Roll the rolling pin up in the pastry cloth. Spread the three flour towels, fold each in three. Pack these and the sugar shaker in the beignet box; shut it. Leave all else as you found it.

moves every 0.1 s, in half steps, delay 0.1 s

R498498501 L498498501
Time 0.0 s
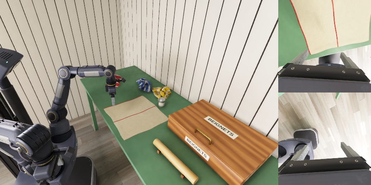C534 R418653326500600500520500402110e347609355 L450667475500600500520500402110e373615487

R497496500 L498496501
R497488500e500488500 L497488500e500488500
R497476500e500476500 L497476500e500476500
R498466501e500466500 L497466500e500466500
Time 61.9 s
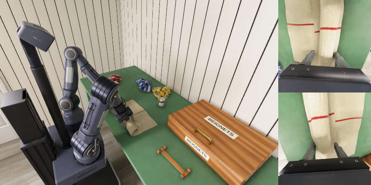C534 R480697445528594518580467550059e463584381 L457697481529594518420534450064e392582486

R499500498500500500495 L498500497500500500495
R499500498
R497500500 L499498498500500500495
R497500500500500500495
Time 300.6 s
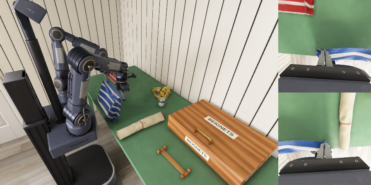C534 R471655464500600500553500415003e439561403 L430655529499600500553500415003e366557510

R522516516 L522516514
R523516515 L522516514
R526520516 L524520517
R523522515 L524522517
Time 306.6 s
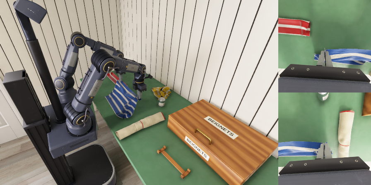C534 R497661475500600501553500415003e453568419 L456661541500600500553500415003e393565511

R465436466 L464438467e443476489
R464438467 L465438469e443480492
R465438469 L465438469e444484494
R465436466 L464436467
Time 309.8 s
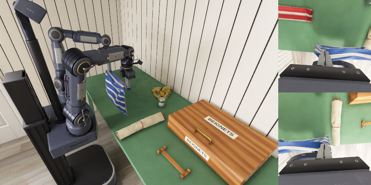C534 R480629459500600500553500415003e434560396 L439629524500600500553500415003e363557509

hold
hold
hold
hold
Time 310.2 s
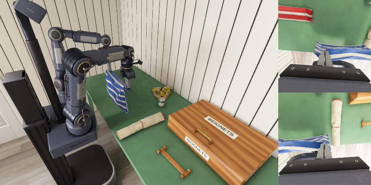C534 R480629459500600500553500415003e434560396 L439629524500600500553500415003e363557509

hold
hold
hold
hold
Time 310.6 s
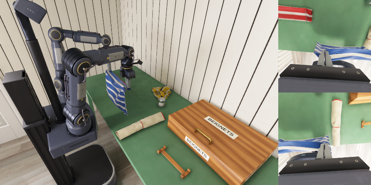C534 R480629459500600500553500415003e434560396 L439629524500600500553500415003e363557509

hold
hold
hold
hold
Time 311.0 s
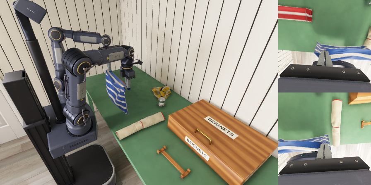C534 R480629459500600500553500415003e434560396 L439629524500600500553500415003e363557509

hold
hold
hold
hold
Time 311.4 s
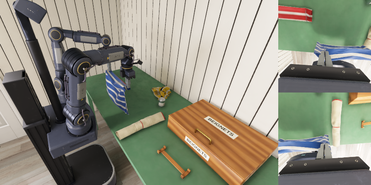C534 R480629459500600500553500415003e434560396 L439629524500600500553500415003e363557509

hold
hold
hold
hold
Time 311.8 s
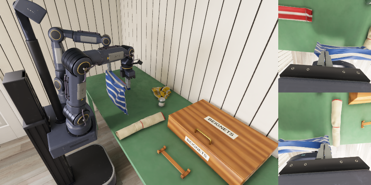C534 R480629459500600500553500415003e434560396 L439629524500600500553500415003e363557509

hold
hold
hold
hold
R487504489 L490506490
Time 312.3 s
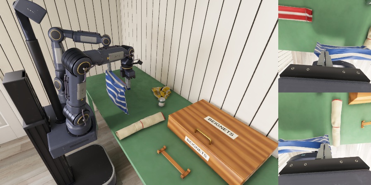C534 R480629459500600500553500415003e434560396 L439629524500600500553500415003e363557509

R478510479 L480510480
R474512474 L474512474
R474512474 L474512474
R477512475 L475512476
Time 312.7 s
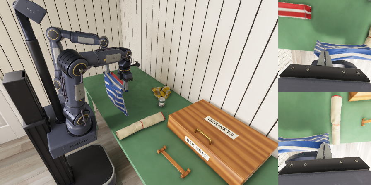C534 R476631454500600501553501415003e431560392 L435631520500600500553500415003e359557510

R477512475 L475514476
R475512476 L474512474
R475512476 L474512474
R474512474 L475512476
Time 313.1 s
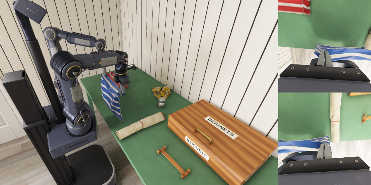C534 R471634449500600501553501415003e427561387 L430634515500600500553500415003e354557512

R475514476 L476514478
R484514485 L482512486
R491514494 L491512494
R494514499 L494514499
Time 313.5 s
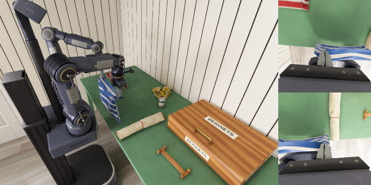C534 R467637445500600501553501415003e423561383 L426637511500600500553500415003e351558514

R493514500 L494516499
R493512500 L493516500
R493512500 L493514500
R492514506 L492512506
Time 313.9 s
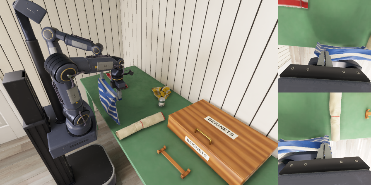C534 R466641445500600500553500415003e423561383 L425641511500600500553500415003e351558514

R491512511 L490512510
R489512513 L489512513
R489512513 L489512513
R489512513 L489510513
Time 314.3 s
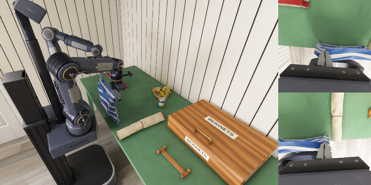C534 R464644448500600500553500415003e425561385 L423644513500600500553500415003e350558515

R489510513 L491510514
R489510513 L491512514
R491512514 L489512513
R489512513 L489512513
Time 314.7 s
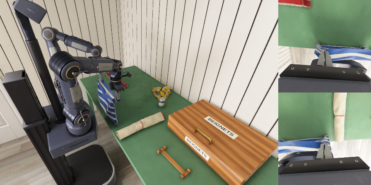C534 R463646451500600500553500415003e426561386 L422646516500600500553500415003e349558515

R489512513 L489512513
R493512515 L492512513
R496512518 L494512516
R497510517 L497510520
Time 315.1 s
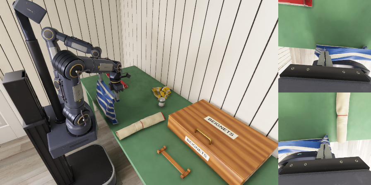C534 R461649454500600500553500415003e428560389 L420649519500600500553500415003e349559516

R497510517 L498510518
R497512517 L497512517
R496512518 L497512517
R496510518 L497510517
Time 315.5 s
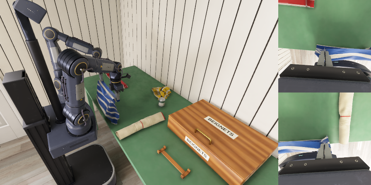C534 R461652458500600500553500415003e431560393 L420652523500600500553500415003e350558516

R500510517 L500510517
R509512516 L507512517
R519512516 L520510518
R526510516 L526510516e543494481
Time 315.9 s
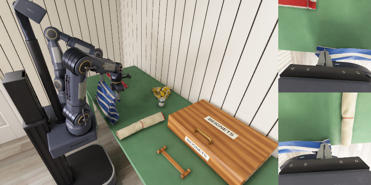C534 R462655462500600500553500415003e434560397 L421655527500600500553500415003e353558515

R528510515 L526510516e543496481
R526510516 L526510516
R524510517 L523510515
R526510516 L526510516
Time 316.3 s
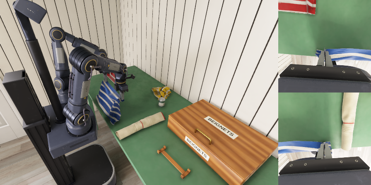C534 R468657466500600500553500415003e438561403 L427657531500600500553500415003e363557511

R526510516 L526510516
R526510516 L526510516
R523510515 L523510515
R514506509 L513506508
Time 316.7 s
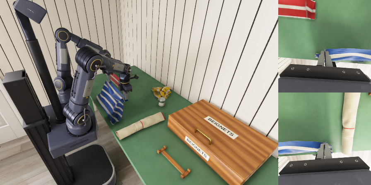C534 R474660469500600500553500415003e443562408 L433660535500600500553500415003e371558510

hold
L497498500
hold
R497498500
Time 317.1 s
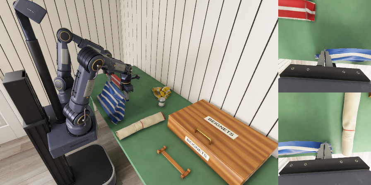C534 R476660470500600500553500415003e444563409 L434660535500600500553500415003e374559510

hold
hold
R497498500
hold
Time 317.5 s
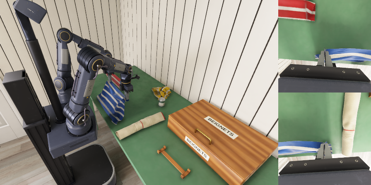C534 R476660470500600500553500415003e444563409 L434660536500600500553500415003e374559510

R497498500
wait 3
R511510505 L512510506
R524522512 L524522512
R532528517 L532526517
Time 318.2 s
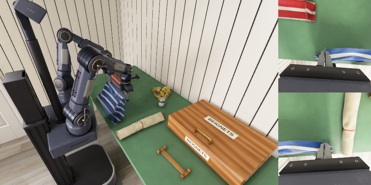C534 R477662471500600500553500415003e446564412 L436662536500600500553500415003e378560510

R531526515 L531526515
R528524515 L529524513
R528524515 L528524515
R531526515 L528526515
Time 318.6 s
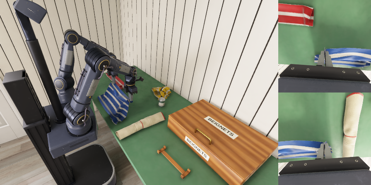C534 R484668475500600500553501415003e452567418 L443668540500600500553500415003e388563512

R531526515 L529526516
R528524515 L529524516
R528524515 L529524513
R528526515 L529526513
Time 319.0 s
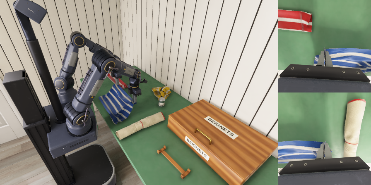C534 R490673478500600500553500415003e456570422 L449673543499600500553500415003e394567513

R529526513 L528526515
R528526515 L526526516
R524528517 L524528517
R524532517e528530522 L524530517
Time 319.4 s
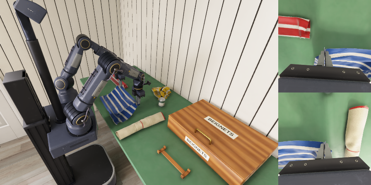C534 R496679481500600500553500415003e461575427 L456679546500600500553500415003e402572515

R525532514e528532519 L523530515
R526530516 L525532514
R524528517 L525530514
R523530515 L524530517
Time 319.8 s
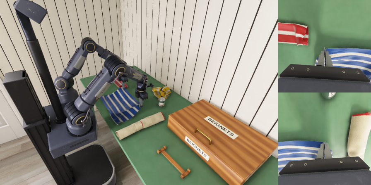C534 R503687485500600500553500415003e467583433 L462687550499600500553500415003e411580519

R523530515 L524530517
R523530515 L524530517
R523530515 L525528514
R519522513 L521522512
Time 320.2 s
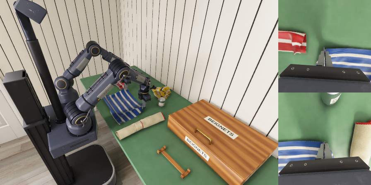C534 R508693488500600500553500415003e471588436 L467693554499600500553500415003e415585521

R517514510 L517514510e520524503
R514508509 L513508511e517520503
R513508508 L511508509e514518505
R514508509 L513510508e513520508
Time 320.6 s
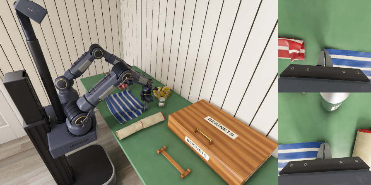C534 R512697491500600500553500415003e474594440 L472697557500600500553500415003e420591523

R514510509 L513510508e513522508
R514510509 L514508509e513522508
R511508509 L514508509e510522507
R506504505 Le508514504
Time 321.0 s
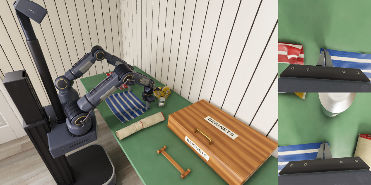C534 R516699493500600500553500415003e475598442 L475699559500600500553500415003e422595524

L500502500
hold
hold
hold
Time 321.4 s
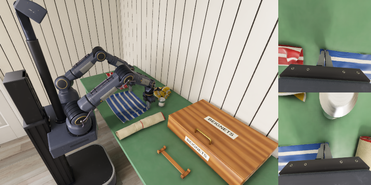C534 R517700494500600500553500415003e476598442 L476700559500600500553500415003e422595524

hold
R499504498 L497502500
R499508498500500500510 L498508501499500498510
R501506494500500500509 L495506504499500498509
R505504489500500500520 L493504507500500500520
R506504488 L491504511
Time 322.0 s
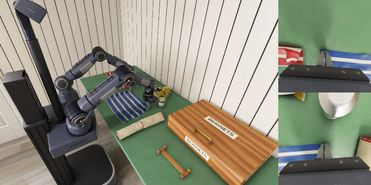C534 R517701494500600501553501415003e476598442 L476701559501600500553499415003e422595525

R505504486500500500532 L491504511501500502522
R505504486 L489504513
R507504485498500501534 L490504510500500500525
R505504486 L490504510
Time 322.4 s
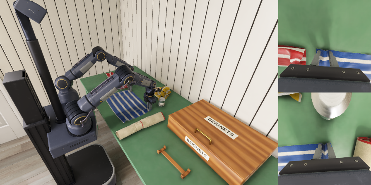C534 R518701491500600501553501415025e476598441 L474701562500600500553500415035e422596526

R505504486 L491504509
hold
R500502493 L494502502
R498490497 L496490501
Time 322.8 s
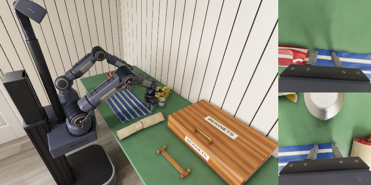C534 R520701489500600500553500415045e477598440 L473701563500600500553500415046e421595527

R498474497 L496476501
R499464498 L497464500
R493462497 L495462496
R472468485 L474468482
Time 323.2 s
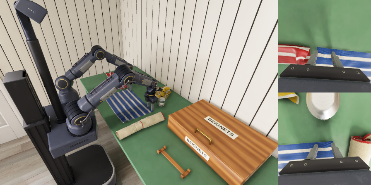C534 R520696489499600500553500415046e476596439 L473696564500600500553500415046e419593527

R450474472 L452474468
R440474464 L444476459
R438476466 L441476459
R438478466 L442476461
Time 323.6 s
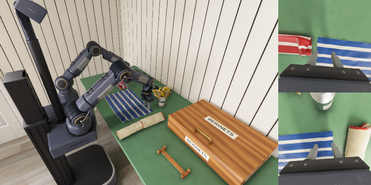C534 R509690483500600500553500415046e469584432 L463690557500600500553500415046e411581522

R438476466500500500500 L442476461
R438474466 L444476459
R438478466 L444478459e461464474
R441492466 L443492462
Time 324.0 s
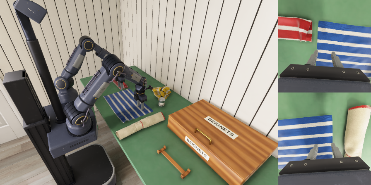C534 R498685477500600501553501415046e463577427 L452686549500600500553500415046e403573518

R444504467 L443504465
R442510468 L443510465
R442510468500500500503 L444510464
R441510466 L443510465
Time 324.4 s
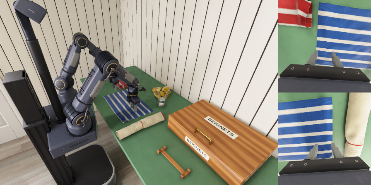C534 R485686470500600500553500415046e457571422 L440686541500600500553500415046e396568514

R441510466 L443510465
R442510468 L443510465
R445510468 L447510467
R466506480 L468506479
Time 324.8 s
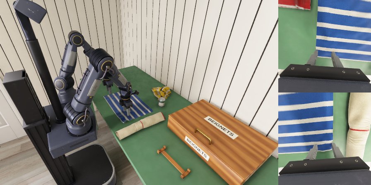C534 R472688463500600501553501415049e452568418 L428688534500600500553500415046e390564512

hold
L499500498
hold
hold
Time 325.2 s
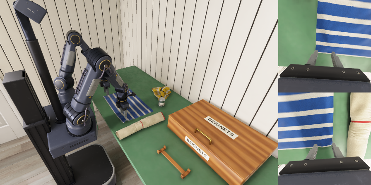C534 R468689460500600501553501415049e451567418 L424689531500600500553500415046e388563512

hold
R495512496 L494512499
R493526493 L489526498
R493532493 L488532497
R491532494 L488530497
